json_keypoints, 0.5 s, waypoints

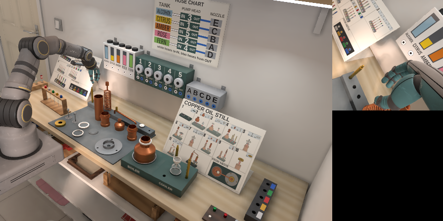R 610 223 986, 0 -1 -100, 93 36 0, 27, tips 13 20 105, 20 59 106, 5 59 105. Base. Camera -276 -867 1590, 73 48 -49, 59 -81 9
{"arm": {"points": [609.3, 223.3, 1106.1, 587.7, 214.1, 986.0, 631.7, 231.1, 986.1], "thumb": [12.7, 19.6, 104.8], "index": [20.2, 59.4, 105.7], "middle": [5.3, 59.4, 105.2]}, "base": [0.0, 0.0, 0.000]}

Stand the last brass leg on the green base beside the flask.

{"arm": {"points": [651.7, 304.9, 1049.2, 631.4, 293.1, 929.2, 672.4, 316.8, 929.3], "thumb": [12.9, 19.7, 104.8], "middle": [5.2, 59.3, 105.1]}}
